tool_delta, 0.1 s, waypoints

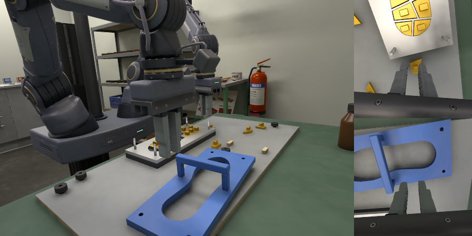R -21 147 355, 1 100 0, -63 0 -77, 17. L 92 181 743, 0 100 -1, -52 1 85, 17. Base. Camera 266, -2 25 97, 100 6 0

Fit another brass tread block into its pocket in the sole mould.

R500500500500500498500 L479505525499499483500 B500500500
